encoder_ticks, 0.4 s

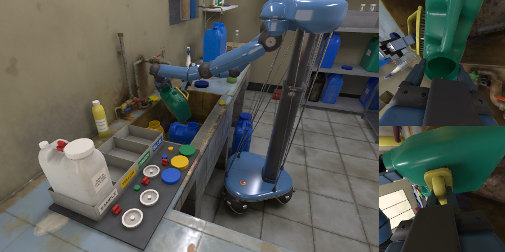R joints -2 27 72 52 -85 10, 629 -16 413, 14 79 -59, -2 -60 -80, 24. L joints 2 55 38 36 -94 143, 718 105 463, 0 -59 -81, 61 64 -47, 76. Torso joints 706. Base. Camera 139 1403 1039, 25 -81 -53, -96 -29 -1
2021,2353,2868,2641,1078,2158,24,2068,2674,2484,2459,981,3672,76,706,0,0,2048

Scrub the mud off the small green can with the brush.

2090,2300,2854,2654,1064,2064,14,2070,2681,2471,2477,972,3668,66,707,0,0,2048
